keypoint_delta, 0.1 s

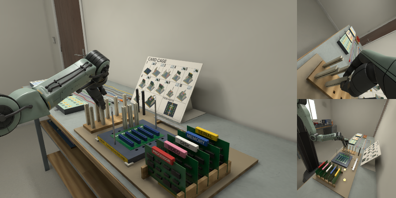R -220 324 917, 22 93 29, -60 -11 80, 0, tips 19 41 148, 22 70 150, 8 52 86, -13 49 76. Base. Camera 447, -1 32 95, 100 4 0

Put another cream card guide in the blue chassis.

R505480495497500504503501497t501507498i501495499m500500496r500500498 B500500500
